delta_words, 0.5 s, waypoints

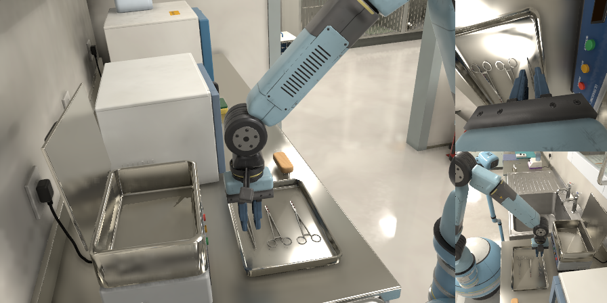R 9 562 711, 0 100 0, -99 0 -12, 17. Camera 623, -3 48 88, 100 7 0

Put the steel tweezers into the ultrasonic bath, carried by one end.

R right 2 down 46 near 5 tipaway 0
